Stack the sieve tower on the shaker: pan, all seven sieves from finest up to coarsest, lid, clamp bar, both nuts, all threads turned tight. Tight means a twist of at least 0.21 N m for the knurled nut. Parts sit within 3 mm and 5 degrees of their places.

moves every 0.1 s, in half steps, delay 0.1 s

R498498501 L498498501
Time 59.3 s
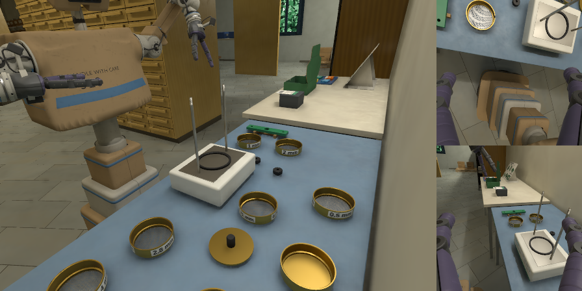C526 R415524402574507567567499426126t500426646i500574647e326559364 L483528497520590462466470411126t500575646i500426647e456466578

hold
L503494501496494502500
L511490500489484505500
L520486500482474508500
L529482501477466512500
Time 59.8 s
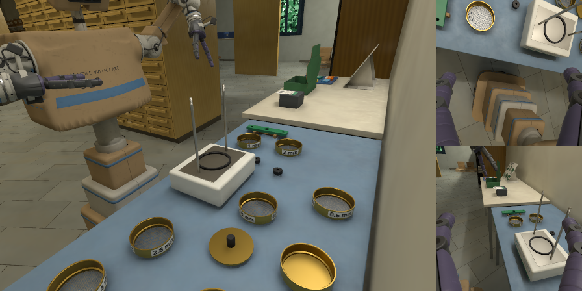C526 R415524401574507567567499426126t500426646i500574647e326559364 L485527496521588458474464410126t500575646i500426647e456469581

L537478500470456517500
L545474503464448522500
L552472506457438527500e504540529
L559474510453432533500e504546531
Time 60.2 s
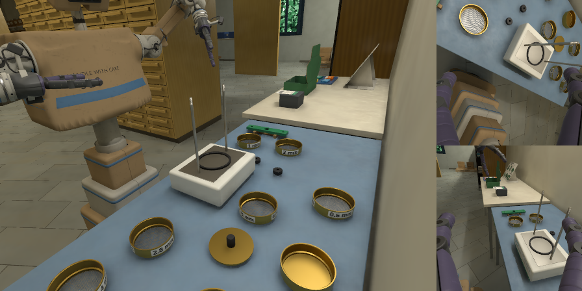C526 R415524402574507567567499426126t500426646i500574647e326559364 L494522496526580446512442420126t500575646i500426647e458477587

L567474515446428542500e509558531
L574480521442426548500e512566529
L578486526436422555500e512574528
L582496529433420563500
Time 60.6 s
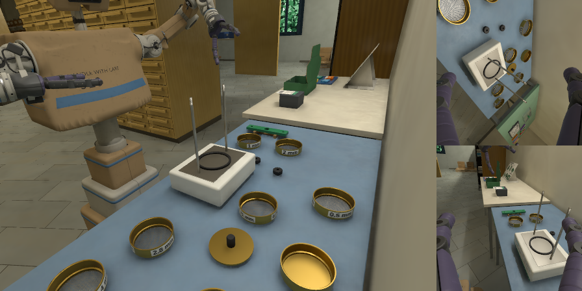C526 R415524402574507567567499426126t500426646i500574647e326558364 L510517499535565432568432471126t500575646i500426647e460491593

L582506530430420571500
L582520530428422576500
L581534527424422582500
L576550520422426587500e519594490
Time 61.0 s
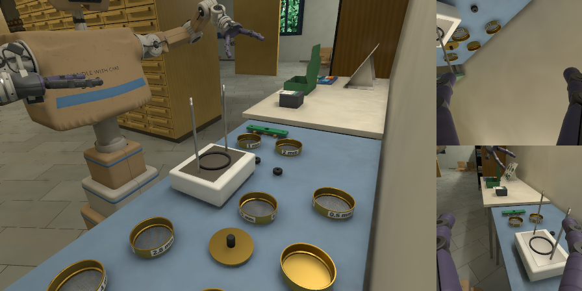C526 R415524402574507567567499426126t500426646i500574647e326559364 L530520505547548426588485546126t500575646i500426647e464511595

L569564510423430589500e521598478
L563576495424434593500e523596467
L551584483428438591500
L541592468430442592500
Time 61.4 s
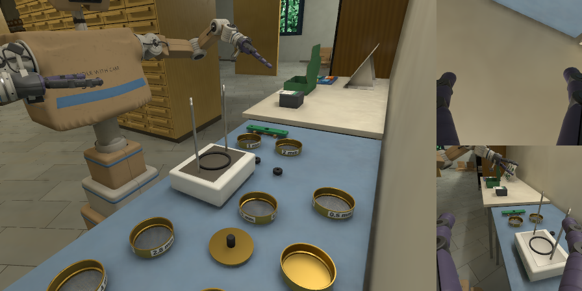C526 R415524402574507567567499426126t500426646i500574647e326559364 L545535507554540427536568564126t500575646i500426647e469531588

L531596454432446592500
L518594440438450589500e518572436
L505590430445452586500e516560435
L495584422452456581500e514552431
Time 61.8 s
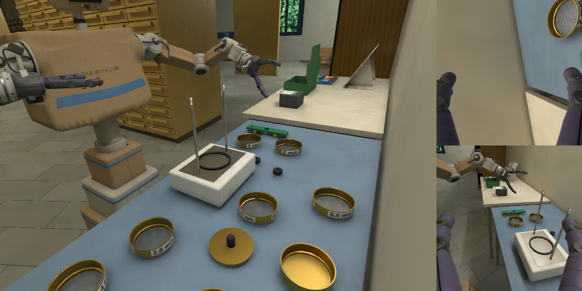C526 R415524402574507567567499426126t500426646i500574647e326559364 L552557495554543428458588521126t500575646i500426647e473547574

L487576417456462575500e513546427
R496498502 L479568415460464571500e511540428
L474558418469468565500e508530432
L472548423474472557500e508524436
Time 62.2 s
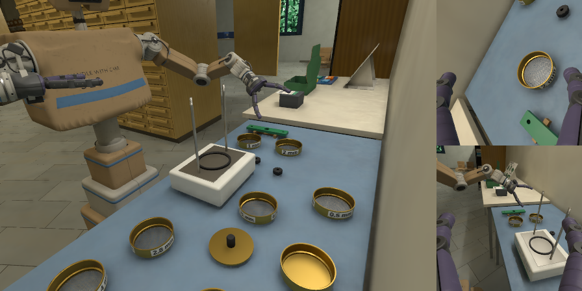C526 R415524402574507567567499426126t500426646i500574647e326559364 L549574477549550428417551479126t500575646i500426647e475556559

L470540428478474551500e506520441
L469532437483478542500e502514449
L472524444487484536500e503508455
L478518459491488525500e503506466
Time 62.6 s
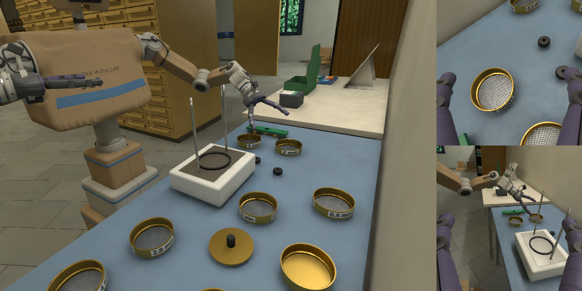C526 R415524402574507567567499426126t500426646i500574647e326559364 L542583461542555428410514458126t500575646i500426647e475559548

L481512471493490520500e502504473
L486506482497494512500e501502482
hold
hold
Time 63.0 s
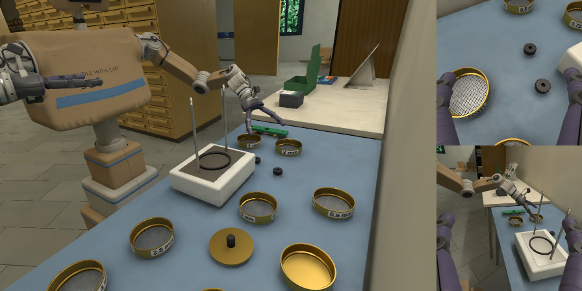C526 R415524402574507567567499426126t500426646i500574647e326559364 L539587455539558428412500452126t500575646i500426647e476560545

L499496503498500501500
hold
hold
L498496501 B505501500
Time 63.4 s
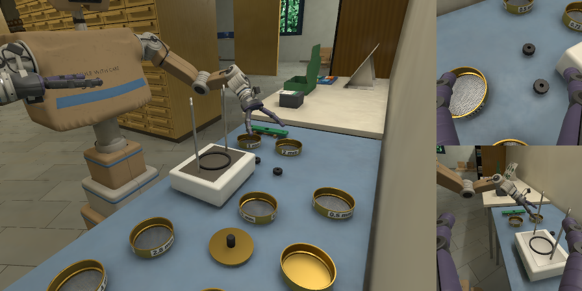C526 R415524402574507567567499426126t500426646i500574647e326559364 L539586455539557428412499452126t500575646i500426647e475560545

B513502500
B520503500
B527504500
B534505500
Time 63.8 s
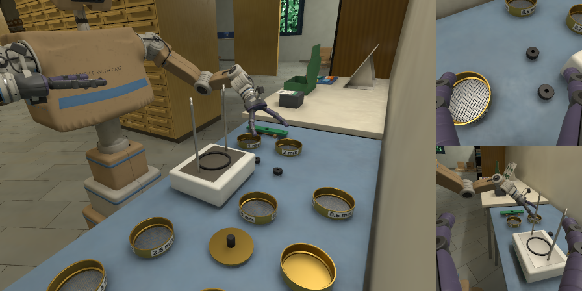C526 R421524399574507567567499426126t500426646i500574647e334559360 L545586452539557428412500452126t500575646i500426647e484560541

B538506500
B543507500
B545507500
B544506500
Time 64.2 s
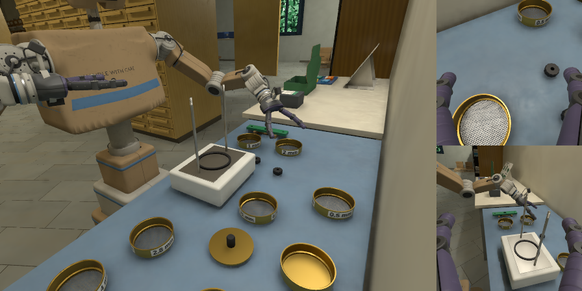C526 R438525391574507567567499426126t500426646i500574647e350559353 L562587445539557428412500452126t500575646i500426647e500560534

B543506500
B538506501
B534505501
B529504500
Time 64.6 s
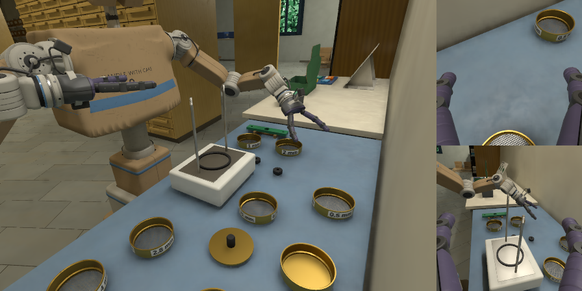C526 R454524384574507567568499426126t500426646i500574647e366559346 L578586438539557428412500452126t500575646i500426647e516560527

B522503500
B513502500
B505501500
hold
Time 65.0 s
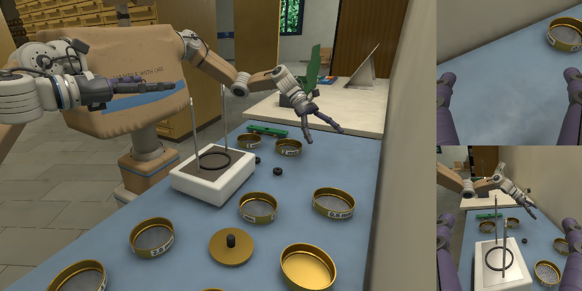C526 R462525380574507567568499426126t500426646i500574647e372559343 L586586434539557428412500452126t500575646i500426647e522560524

hold
hold
hold
hold
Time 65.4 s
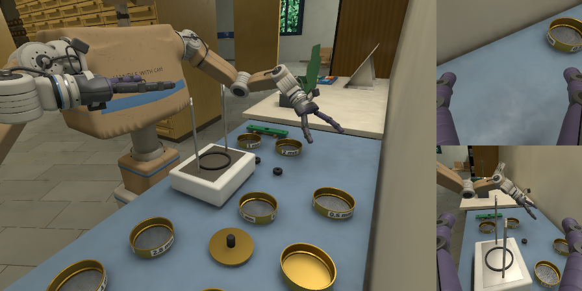C526 R462524381574507567568499426126t500426646i500574647e372559343 L586586434539557428412500452126t500575646i500426647e522560524

hold
R520520491496504502500t500505500i500494500
R545544479495508504500t500512500i500488500
R561556470493510505500t500512500i500489500
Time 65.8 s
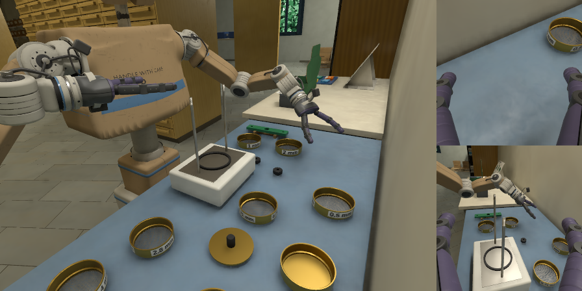C526 R465528379575509566566498425125t500429646i500570647e374559343 L585586434539557428412500452126t500575646i500426647e522560524

R568562465493512505500t500510499i500490499
R570564464492514508500t500507500i500489500
R570566464490516508500t500505500i500489500
R570568464490516508500t500505500i500488500
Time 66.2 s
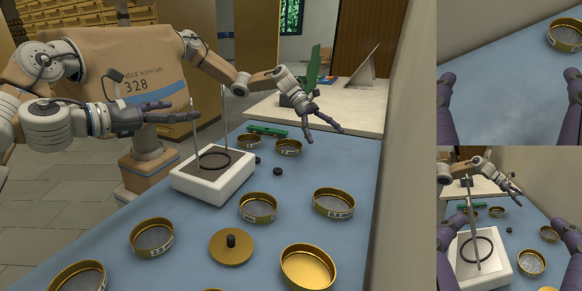C526 R480542371579515559560497420097t500442646i500556647e381560342 L585586434539557428412500452126t500575646i500426647e522560524

R570568464491518510500t500506500i500489500
R568566467491518510500t500507500i500489500
R568566465489518511500t500508500i500488500
R570570464490520513500t500508500i500488500
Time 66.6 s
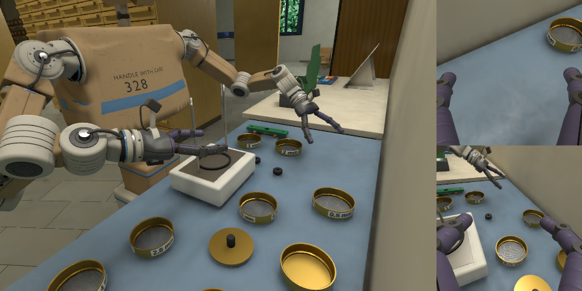C526 R496558363584524549551496414077t500449646i500543647e391562343 L585586434539557428412500452126t500575646i500426647e522560524

R570568464490520513500t500508500i500488500
R568566465490520513500t500508500i500488500
R570568464490522513500t500508500i500488500
R570566464490522513500t500511500i500487500
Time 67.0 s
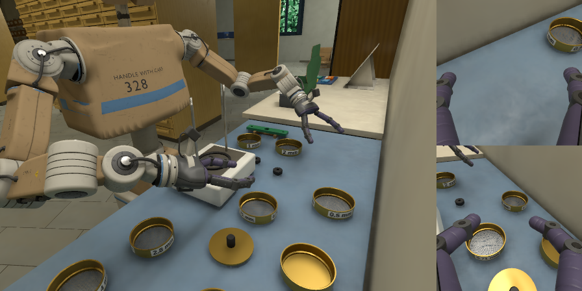C526 R512574354587535535539495408053t500459646i500529647e402563346 L585586434539557428412500452126t500575646i500426647e522560524

R570564466491522515500t500512500i500494500
R570562466491524515500t500512500i500494500
R568560467491524515500t500512500
R554552473494520511500t500503499i500495498
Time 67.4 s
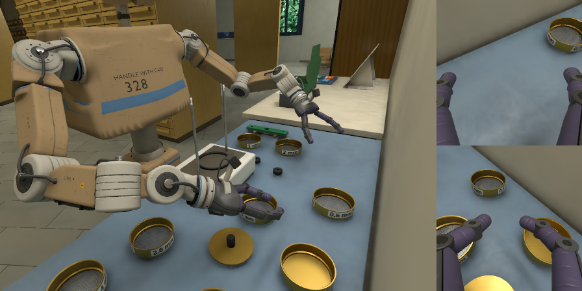C526 R528589346587545519525493403029t500473646i500519647e416562350 L586586434539557428412500452126t500575646i500426647e522560524

R534542483497514508500t500511496i500481493
R514524492497508503500t500503499i500495499
Rt500512497i500487495
R498498501t500500502i500510503
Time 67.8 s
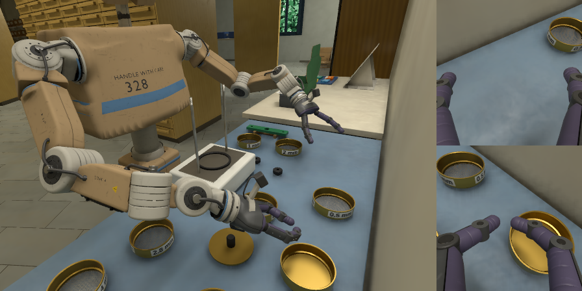C526 R534597342586550511518491402009t500482644i500508644e421561353 L586586434539557428412500452126t500575646i500426647e521560524

Ri500509503
R498500501
R501514497
R504530494
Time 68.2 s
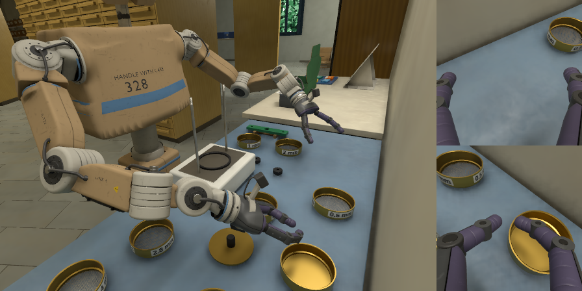C526 R535598342586550511517491402017t500483646i500516646e422561353 L586586434539557428412500452126t500575646i500426647e521560524

R505536496
R501536497
R497532499
R496526502
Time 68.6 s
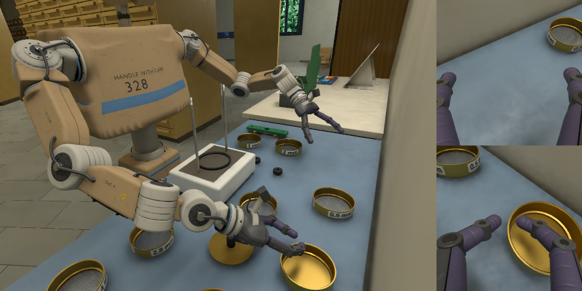C526 R536607341586550511518491402018t500482646i500516647e425560355 L586586434539557428412500452126t500575646i500426647e522560524

R496514502
R496502502
hold
Rt500504500i500495500
R498498501
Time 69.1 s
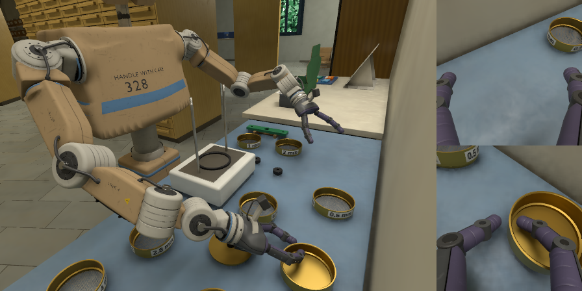C526 R536610341586550511517491402017t500482646i500516647e426560356 L586586434539557428412499452126t500575646i500426647e522560524

Rt500505500i500495500
Rt500504500i500495500
Rt500504500i500495500
Rt500504500i500495500
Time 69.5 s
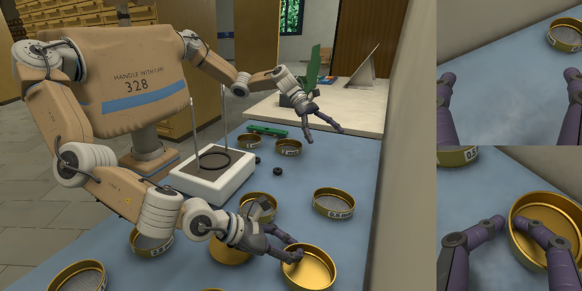C526 R536610341586550511517491402006t500488646i500510647e426560356 L586586434539557428412499452126t500575646i500426647e522560524

Rt500504500i500495500
Rt500504500i500498500
Rt500505498i500491496
Rt500515492i500476486
R496496502t500524485i500463474
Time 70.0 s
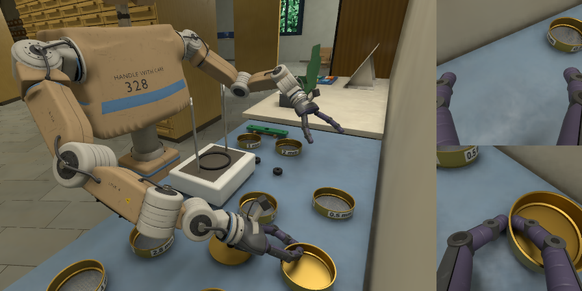C526 R536610341586550511517491402000t500492646i500507647e426560356 L586586434539557428412499452126t500575646i500426647e522560524

Rt500526483i500461471
Rt500526483
hold
hold
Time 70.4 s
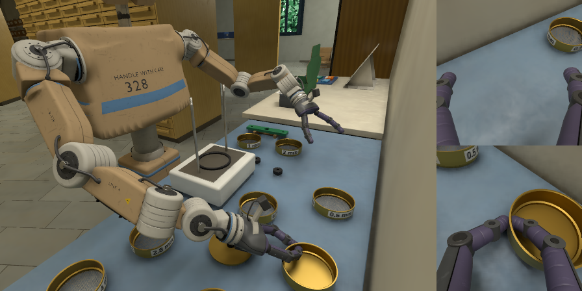C526 R536610341586550511517491402000t500494645i500506646e426560356 L586586434539557428412499452126t500575646i500426647e522560524

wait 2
R496494502
R494492502
R494492502
R494494502
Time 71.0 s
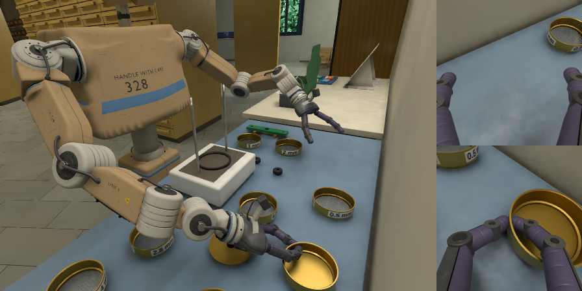C526 R536610341586550511517491402000t500494645i500506646e426561356 L586586434539557428412499452126t500575646i500426647e521560524

hold
hold
R496486502
R496470502
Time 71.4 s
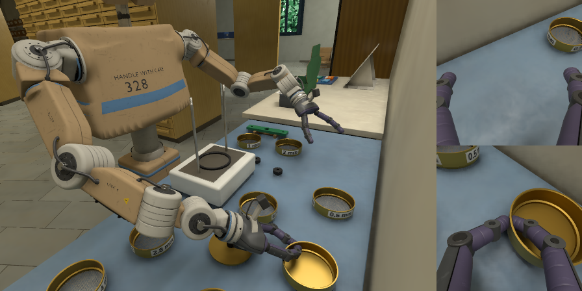C526 R536609342586550511517491402000t500494645i500506646e425561356 L586586434539557428412499452126t500575646i500426647e521560524

R498442501
R498416501
R496410502500500500500
R496424502
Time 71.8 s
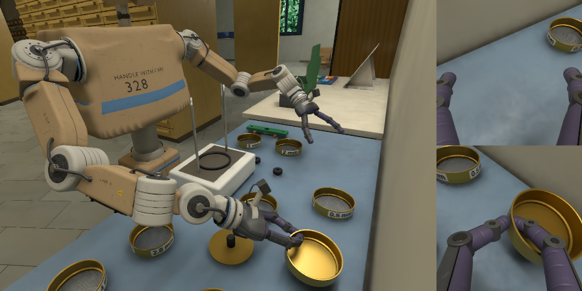C526 R535596341586550510517491402000t500494644i500506646e422560353 L586586434539557428412499452126t500575646i500426647e522560524

R498452501
hold
hold
R498496501t500524485i500460470
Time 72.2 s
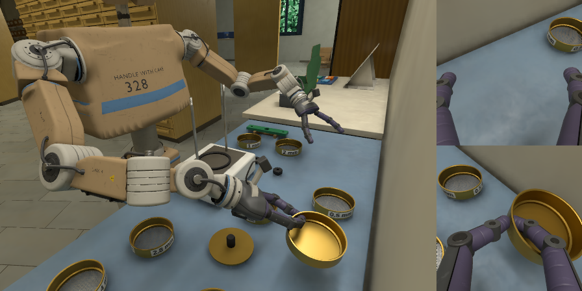C526 R535588342586550511517492402000t500494644i500506646e423558351 L586586434539557428412499452126t500575646i500426647e521560524

hold
hold
B499502497
B497506487
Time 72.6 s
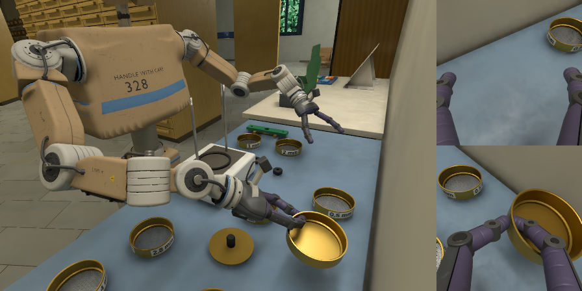C526 R535588341586550511517492402000t500494644i500506646e422558352 L586586434539557428412500452126t500575646i500426647e522560524

B494512473
B490519459
B488524448
B486529439
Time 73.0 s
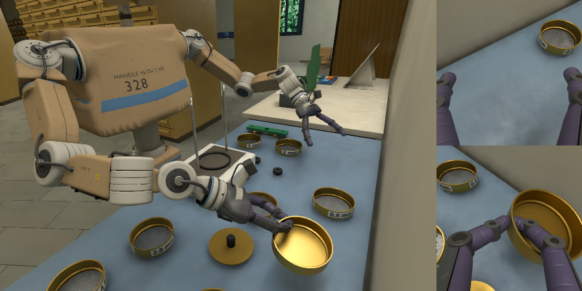C526 R524588338586550502508492401000t500494644i500506646e411558361 L583586426532557425408500461126t500575646i500426647e530560521

B484532431
B484533429
B483534428
B484533431
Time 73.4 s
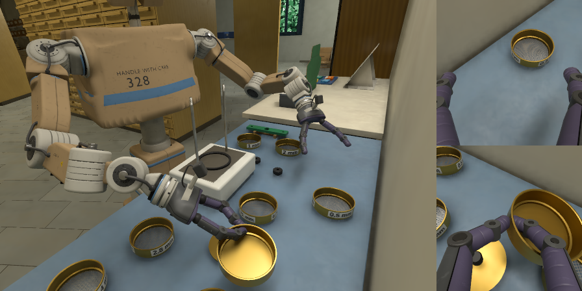C526 R499588335585550484487492401000t500494644i500506646e392558381 L575586408516557420402500481126t500575646i500426647e542560512

B486529438
B487525447
B489520457
B493513472
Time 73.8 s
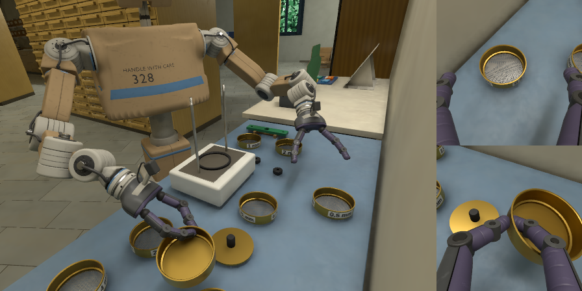C526 R478588337581550469469491405000t500494644i500506646e382558399 L565587395501557418400499498126t500575646i500426647e551560504

B497507485
hold
hold
hold
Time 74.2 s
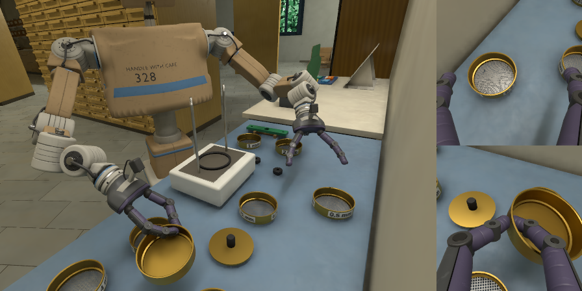C526 R473588337580550466466492407000t500494644i500506646e380558402 L563587392498557418400499502126t500575646i500426647e552560502

hold
hold
hold
hold
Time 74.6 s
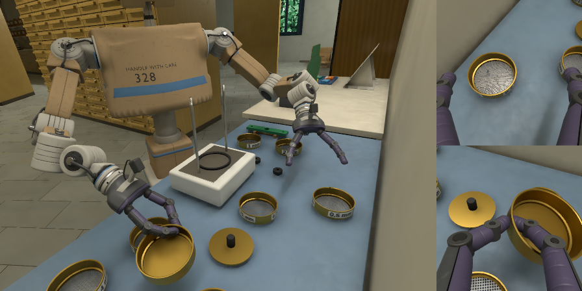C526 R473588337580550466466492406000t500494644i500506646e380558402 L563586392498557418400500502126t500575646i500426647e552560502

hold
R486494534500496500500
R474490567500492500500
R467488588498490501500
R466488595498488501500
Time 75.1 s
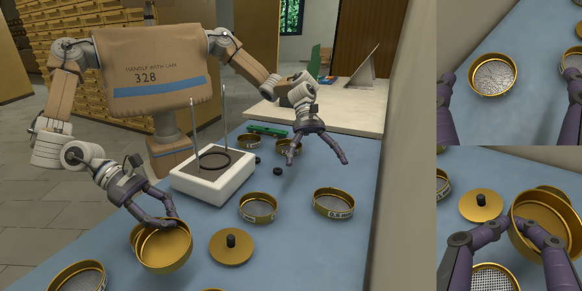C526 R469587346581550469469491405000t500494644i500506646e372564407 L563586392498557418400499502126t500575646i500426647e552560502

R465490597500486500500
R466490599500486500500
R467488601500484500500
R467488603500482500500
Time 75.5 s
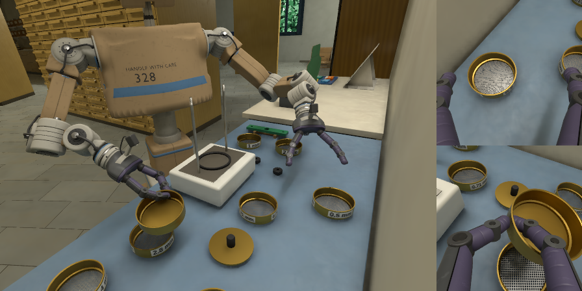C526 R462585368583550476478490403000t500494644i500506646e361570415 L563586392498557418400499502126t500575646i500426647e552560502

R469490602500482500500
R473490600502480499500
R476488603502478499500
R480488606500476500500
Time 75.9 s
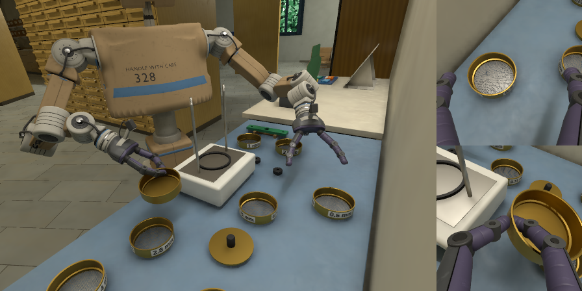C526 R456583390585550487491490401000t500494644i500506646e352571420 L563586392498557418400499502126t500575646i500426647e552560502

R489488607500474500500t500523486i500460469
R499488605500472500500
R514488600500472500500
R532490597500472500500e537504484
